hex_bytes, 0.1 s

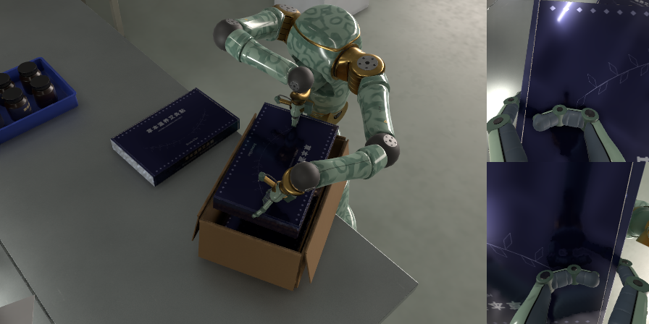R 155 1024 1029, 0 100 1, 37 -1 93, 19, tips 0 18 68, 0 48 94. L 53 1026 770, -53 82 22, 37 0 93, 18, tips 0 -19 63, 0 -48 94. Camera 1261, 1 75 66, 100 -1 0

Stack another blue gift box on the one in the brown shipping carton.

8098028F3800800800F6680080080080080080077B7F78C3800800800F5D800800800800800800
